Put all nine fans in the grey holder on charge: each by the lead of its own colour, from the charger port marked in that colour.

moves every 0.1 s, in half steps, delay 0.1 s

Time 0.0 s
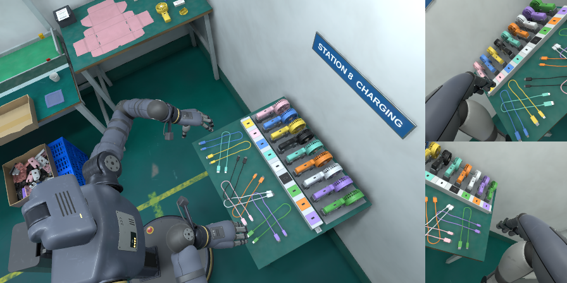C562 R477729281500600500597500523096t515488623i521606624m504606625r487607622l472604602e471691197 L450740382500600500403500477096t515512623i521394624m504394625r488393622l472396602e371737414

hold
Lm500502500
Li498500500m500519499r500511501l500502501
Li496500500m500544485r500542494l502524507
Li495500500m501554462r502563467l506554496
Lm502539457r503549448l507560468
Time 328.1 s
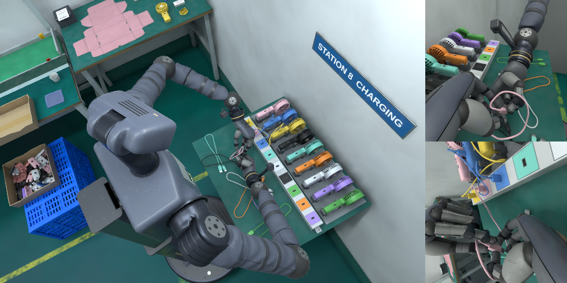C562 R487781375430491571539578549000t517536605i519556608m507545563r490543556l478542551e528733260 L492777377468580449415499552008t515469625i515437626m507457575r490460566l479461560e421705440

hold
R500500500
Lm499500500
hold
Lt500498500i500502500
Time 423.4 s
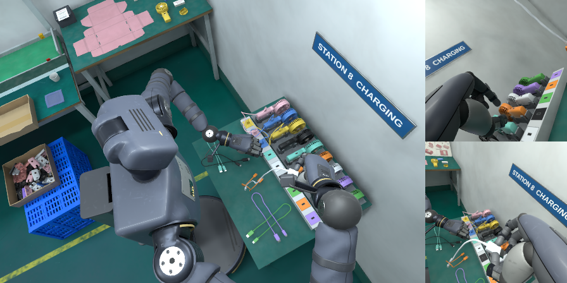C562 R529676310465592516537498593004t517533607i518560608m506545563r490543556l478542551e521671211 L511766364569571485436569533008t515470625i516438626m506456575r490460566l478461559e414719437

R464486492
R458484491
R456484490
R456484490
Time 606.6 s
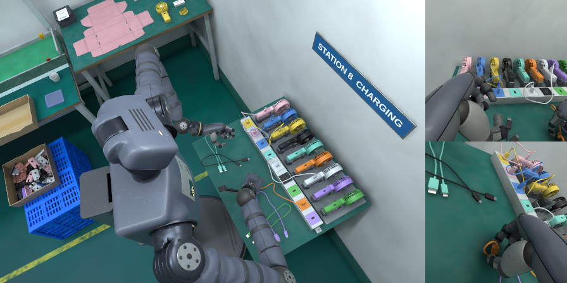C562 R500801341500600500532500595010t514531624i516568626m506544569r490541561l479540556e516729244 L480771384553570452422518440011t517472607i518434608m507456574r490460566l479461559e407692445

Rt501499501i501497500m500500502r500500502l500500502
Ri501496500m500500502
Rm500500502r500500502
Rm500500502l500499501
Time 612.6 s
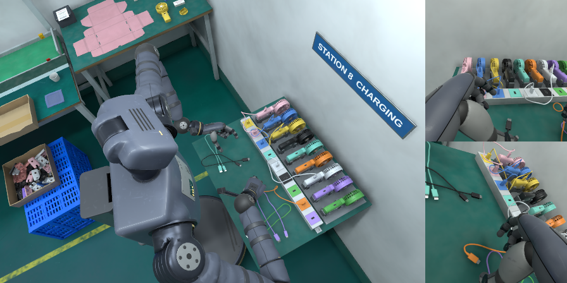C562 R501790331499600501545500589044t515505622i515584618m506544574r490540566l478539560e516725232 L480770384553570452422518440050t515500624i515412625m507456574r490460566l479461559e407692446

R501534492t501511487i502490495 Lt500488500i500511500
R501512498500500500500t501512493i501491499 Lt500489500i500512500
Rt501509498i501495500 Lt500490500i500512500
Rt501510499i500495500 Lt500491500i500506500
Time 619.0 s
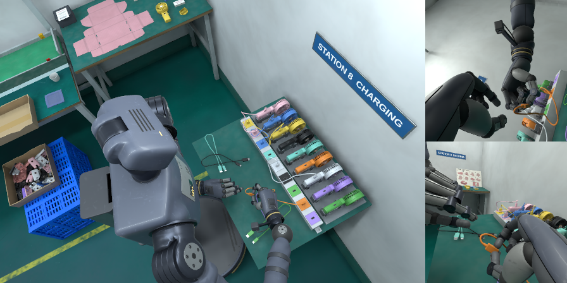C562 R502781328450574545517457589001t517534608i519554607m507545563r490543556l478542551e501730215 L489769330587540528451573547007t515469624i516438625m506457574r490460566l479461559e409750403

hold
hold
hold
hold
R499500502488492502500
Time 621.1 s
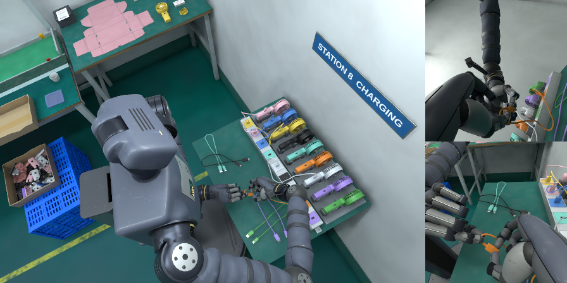C562 R501781327440576475471508595001t517534608i519554607m507545563r490543556l478542551e525716244 L493775326587541528451573547007t515469624i516438625m506457574r490460566l479461559e412752398

L519514501
L510506502
hold
Li499499500
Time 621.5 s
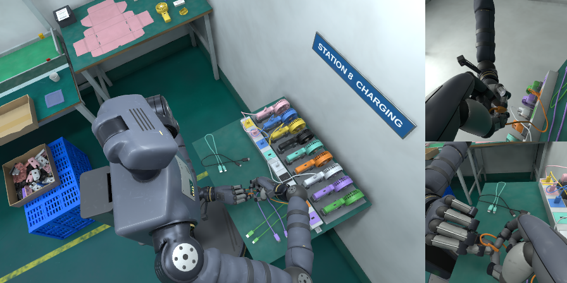C562 R501781327440576475472508595001t517534608i519554607m507545563r490543556l478542551e525716244 L497778326587541528451573548007t515469624i516438625m506457574r490460566l479461559e415753397

hold
R500500500498500499500 Lt500495500i500502501
Li500503500
L500500500t500495500i501505500
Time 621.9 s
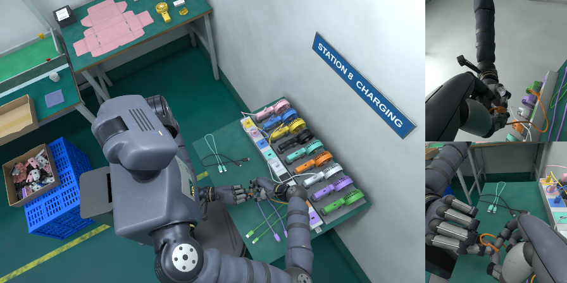C562 R501781326440576475472509595001t517534608i519554607m507545563r490543556l478542551e525715244 L497778326587541528451573548007t515469624i515438625m506457574r490460566l479461559e415753397

Lt500495500i501506500
Lt500496500i501506500
Lt500496500i501507499
Lt500499500i501507499
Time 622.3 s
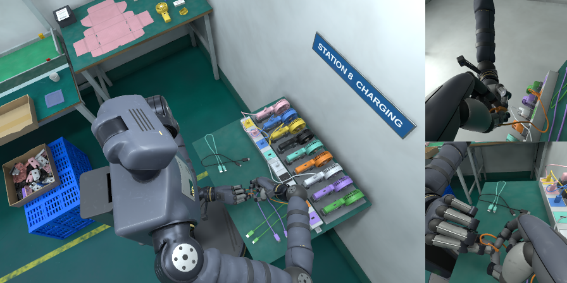C562 R501781326440576475472509595001t517534608i519554607m507545563r490543556l478542551e525715244 L497778326587541528451573548000t515462625i516441627m506457574r490460566l479461559e415753397

Lt500495498i501508497m500500499r500500499
Lt501491496i502512495m500500497r500500497l500500498
Lt501488496i502513495l501500497
Lm500500497r500500497
Rt502514492i502489494 Lm500500497r500500497l501499497
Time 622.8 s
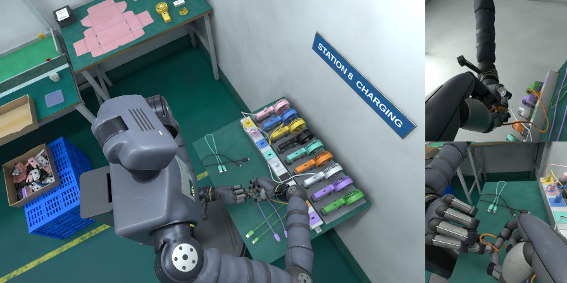C562 R501781326440576475471509595001t517534608i519554607m507545563r490543556l478542551e525716244 L497778326587541528451573547000t515461624i516444626m506456572r490460563l479461557e415753397

Rt501505498i501496498 Lm500500497r500500497
Rt500499500i500501500 Lt501490496m500500497r500500497l500500498
Rt500498500i499502500 Lm500500497r500499497l500500498
Rt500496500i499504500
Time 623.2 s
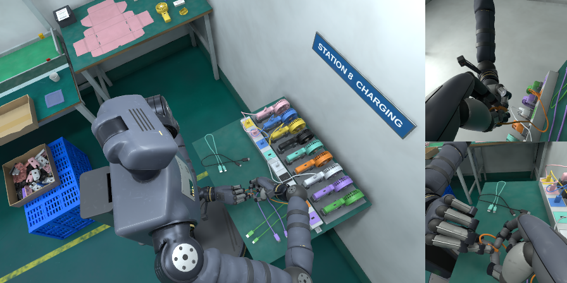C562 R501781327440576475472509595001t517534608i519554608m507545563r490543556l478542551e525715244 L497778326587541528451573548000t515460624i516443626m506456568r490460560l479460554e415753397

Rt501495500i499505500 Lm500500497r500499498l500499498
Rt501492500i499509500m500499505r500498504l500499501 Lt501494498i502509497m500500497
Rt500495499i499507500m500498507r500499504l500498505 Lt500496499i501506498m500499498r499498499l500499499
Rt500500498m500498507r500498507l500499504 Lm500500501r499499501l500500501
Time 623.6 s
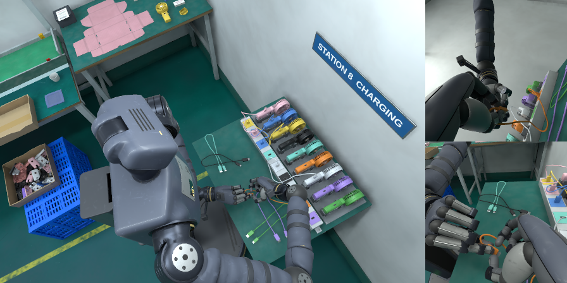C562 R501781327440576475472509595011t517528608i518561608m507545564r490542557l478541551e525715244 L497778326587541528451573548000t515461624i516444626m506456565r490459557l478459552e415753397

Rt500503499m500500506
Rm500500504r500500503l501500502 Lt501494498i501505498m500500502
R511496500m500500503r500500502
R525490502r500500502l500500502
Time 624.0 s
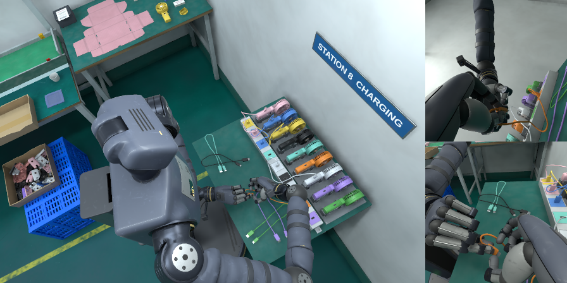C562 R501781327440576475472509595012t517528607i517565608m507543573r490540563l478540556e525715244 L497778326587541528451573548000t515462624i516444626m506456566r490458558l478459553e415753397

R535486493r500500502l500500502
R542482478 L500498500
R545480460 L504484502502502501500
R545478445l500500501 L508472506502504505500
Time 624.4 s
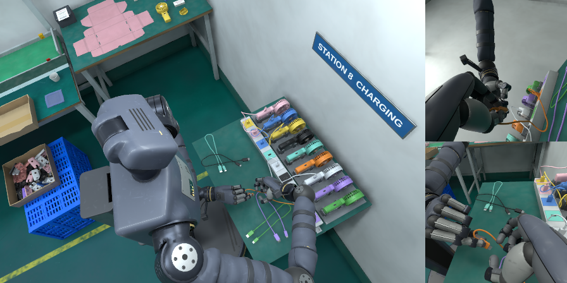C562 R508778325440576475472509595011t517528607i517565608m507543574r490540566l478540558e526714243 L497778326587541528451573548000t515461624i516444626m506456566r490458558l478459553e415753397

R541478433e499474452 L525468517503508514500
R537478427l500499501e497472449 L544468525505514524500
R536480429e494478452 L555472529505518528500e531476554
R536482435e492482458 L557478530505520530500i501507498r500500501l501500501e544474555
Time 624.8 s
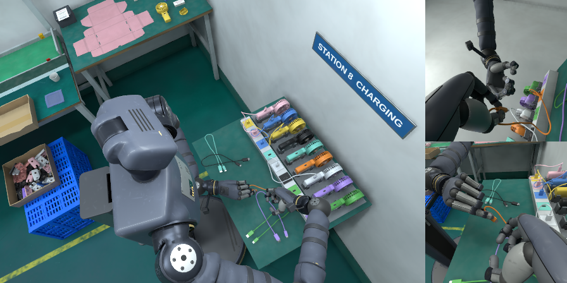C562 R517773311441577475472509596011t517528607i517565608m507543574r490541566l478539559e526708233 L503772329584549524446566553000t515461624i516444626m506456566r490458558l478459553e416750404

R533484442e494482467 L560482532505520530500t501495499i501506499e556470554
R528486453 L563484531505518530500i501507498e569464553
R518490473 L563486531505518530500t501493498i501508497e582454554
L562490533504520532500t501492497i501509497m500500499r500500499l500500499
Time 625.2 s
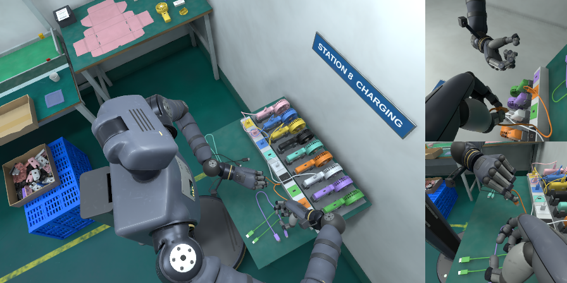C562 R524770298440576475472509596011t517528607i517565608m507543574r490541566l478539560e524705225 L516768335574566515441551563000t515462624i517444626m506456566r490458559l479459554e428744415

L564494533504518532500t501490497i501509497m500500498r500499498l500499498
L566496534504518532500t501489496i501510496m500500497
L565498531504520532500t502489496i502512496r500499498l500499498
L567498532505518530500
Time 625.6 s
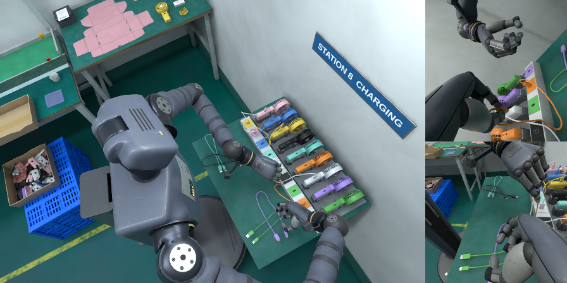C562 R525769297440576475472509595011t517528607i517565608m507543574r490541566l478539560e524704224 L530767342558581509441534573000t515461624i516444626m506455564r490458558l478458552e448730426

L567500532505518530500
L565502531504518532500
L560502527505516530500
L555504525504514526500e577402487
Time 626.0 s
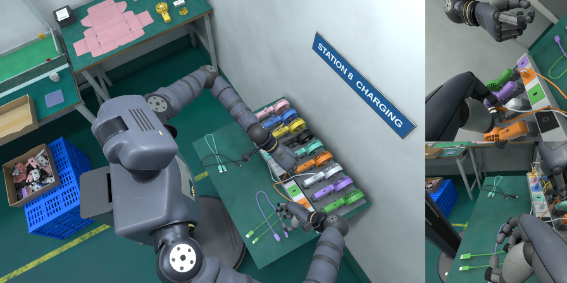C562 R525769297440576475472509595011t517528607i517565608m507543574r490541566l478539560e524704224 L544768350539592505446518582000t516461624i517444626m506456563r490457556l478458551e466711430

L550508525503514523500e568416478
L551510528504512521500e552460470
L551516523504512521500t501492498i501508497m500499499e534506466
L541524517500510515500t501494498i501507497m500499500
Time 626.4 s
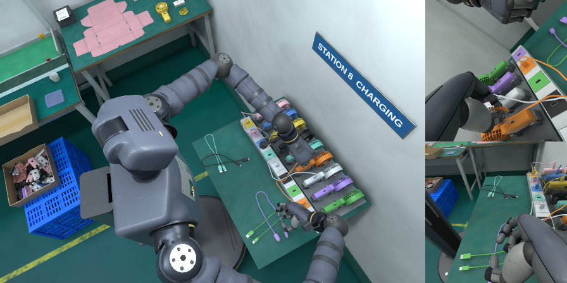C562 R525769297440576475472509595011t517528607i517565608m507543574r490541566l478539560e524704224 L555770356523597506453506588000t516461624i517444626m506456563r490457556l478458551e480695426

L527528513499506508500t500492498i501509497m500500501
L514520508t500491497i501510496
Lt500494498i501507498
Lt500495498i501506498m500500501r500501501l501501501
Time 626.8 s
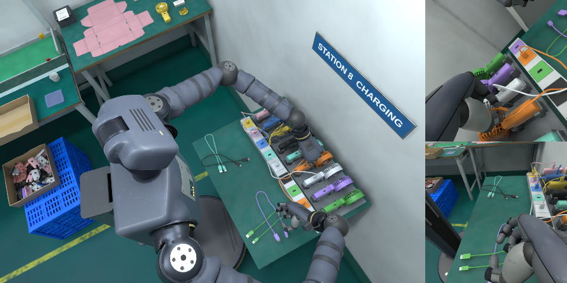C562 R525769297440576475472509595011t517528607i517565608m507543574r490541566l478539560e524704224 L562775359516599505457502590000t515462624i516444626m507455564r490457556l478458551e484700420

Lm500501502r500501502l501501502
Lt501495499
L497510501500494496500m500500502r500500502
L495522502499490493500
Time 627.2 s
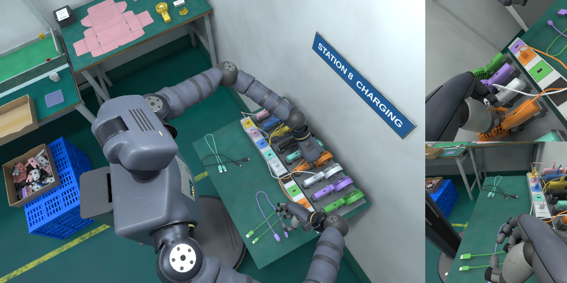C562 R525769297440576475472509595011t517528607i517565608m507543574r490541566l478539560e524704224 L561775359516599505457503590000t515462624i516444626m507456565r490458558l479459553e484700420

L495526502497492492500
L495522502498496495500
hold
L500504500
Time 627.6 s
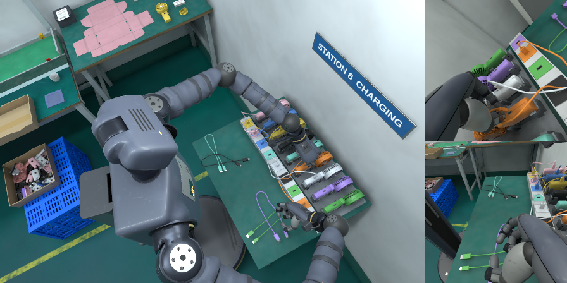C562 R525769297440576475472509595011t517528607i517565608m507543574r490541566l478539560e524704224 L561780359520598505452506588000t515462624i516444626m507455567r490458559l479459553e482703421

hold
hold
L503500499504498502500
L504502500507498503500
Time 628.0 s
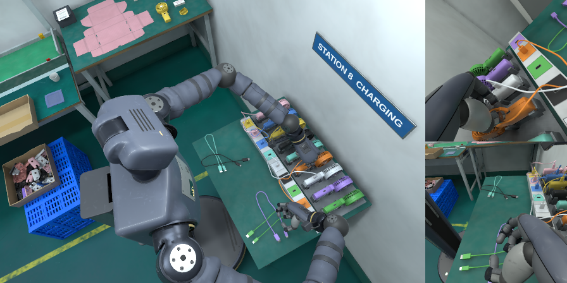C562 R525769297440576475472509595011t517528607i517565608m507543574r490541566l478539560e524704224 L561780359520598505452506588000t515462624i516444626m507455567r490458559l479459553e482703421

L505506498
L503510497
L500510500
hold
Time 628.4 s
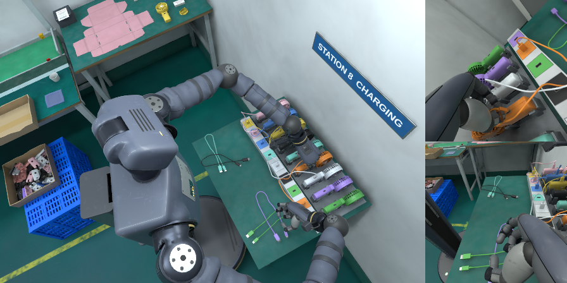C562 R525769297440576475472509595011t517528607i517565608m507543574r490541566l478539560e524704224 L562781359519598508451502587000t515462624i516444626m507455567r490458559l479459553e484703420

L497506501t501493498i501507498
Lt501492497i501508497m500500499r500500499
L499506502t501491497i502509497m500500498r500499498l500500499
Lt501490497i502511497m500500497
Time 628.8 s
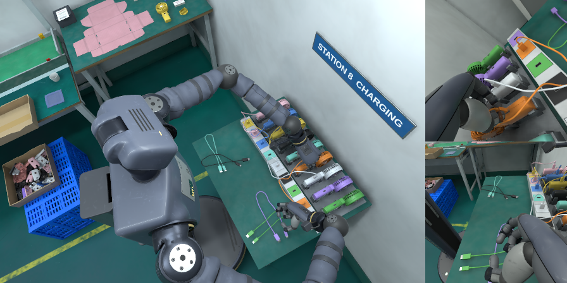C562 R525769297440576475472509595011t517528607i517565608m507543574r490541566l478539560e524704224 L562782359519598508451503587000t515462624i516444626m507455566r490458559l479459553e484703419

Lt502489497i502511496r500499498l500499499
Lt502486495i502515494
Lt503480492i504521491
L497506503t503479492i504521491l500500499
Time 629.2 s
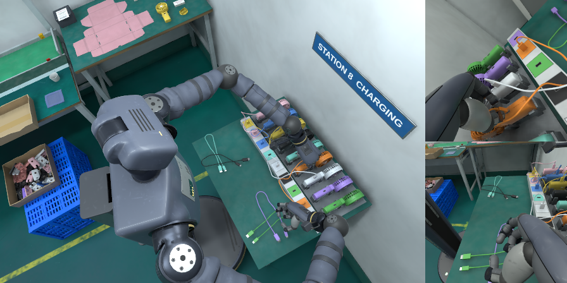C562 R525769297440576475472509595011t517528607i517565608m507543574r490541566l478539560e524704224 L562782359519598508451503587000t515462624i516445626m507455564r490457557l478458552e484703419

L495508502499498502500
L496510505i504521490m500499499
L496512505
L496516505
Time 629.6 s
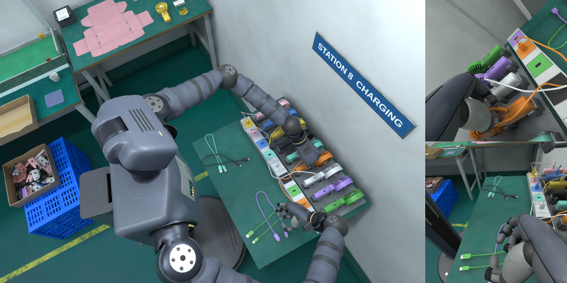C562 R525769297440576475472509595011t517528607i517565608m507543574r490541566l478539560e524704224 L561782359519598507450503587000t514461624i516445626m507455563r490457556l478458551e483703420

hold
hold
L496514505501494503500t505476489i504525488
L496514505501486503500t507467482i506534480
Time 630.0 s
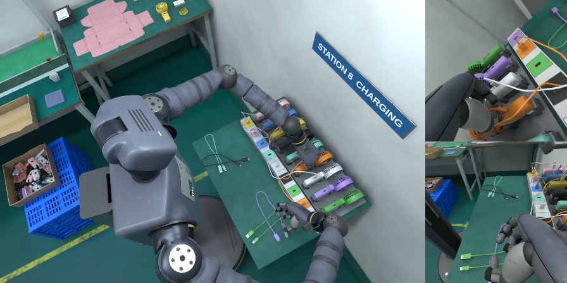C562 R525769297440576475472509595011t517528607i517565608m507543574r490541566l478539560e524704224 L561782359519598507450503587000t514461624i517445625m507454563r490457556l478458551e483704420

L496516505502484501500t508466481i507535479e504492500
L495520507502484501500e503494499
L493522506
L494522508
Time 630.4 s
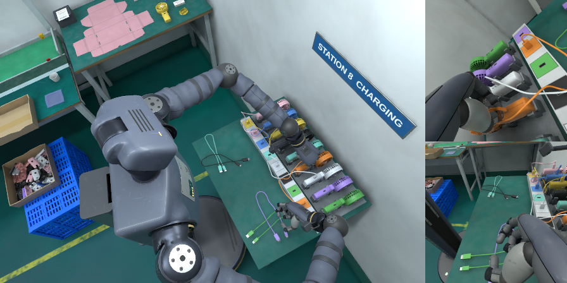C562 R525769297440576475472509595011t517528607i517565608m507543574r490541566l478539560e524704224 L561783359519598509441504581000t513460623i516445625m507454563r490457556l478458551e484702420

L494526508
L494528510
Lt507467482
hold
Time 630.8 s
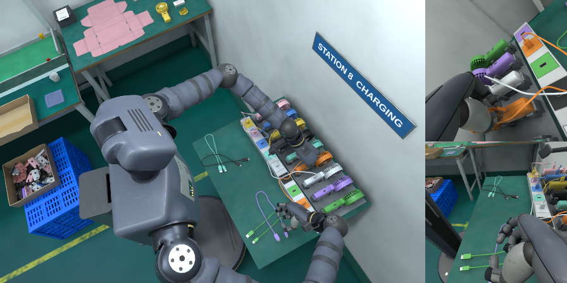C562 R525769297441576475472509595011t517528607i517565608m507543574r490541566l478539560e524704225 L561783359519598509440504580000t512459623i516445625m507454563r490457556l478458551e484702420

hold
R506512496499512493500t500501500i500499500l501500500 L498512506t505474488i505528486
R509524489496526483500 L498504504t502491497i502510497
R509524484493532480500 L499504502t500501500i500499500
